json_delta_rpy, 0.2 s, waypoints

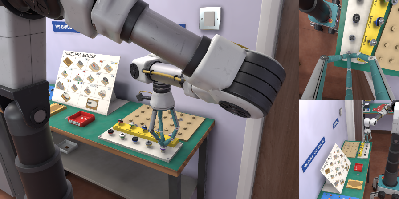R 344 -217 52, 0 0 -100, 97 -26 0, 0, tips 0 -6 198, 6 4 199, -4 3 198. Camera -268 -622 545, 73 55 -40, 58 -81 -5

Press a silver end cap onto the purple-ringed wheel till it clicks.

{"arm": {"position": {"x": -1.1, "y": 0.1, "z": -3.6}, "rotation": {"roll": 0.0, "pitch": 0.1, "yaw": 0.0}, "grip": 0.31, "thumb": {"thumb_x": 0.0, "thumb_y": 27.6, "thumb_z": -12.8}, "index": {"index_x": -34.4, "index_y": -20.4, "index_z": -21.0}, "middle": {"middle_x": 33.0, "middle_y": -19.0, "middle_z": -20.0}}}
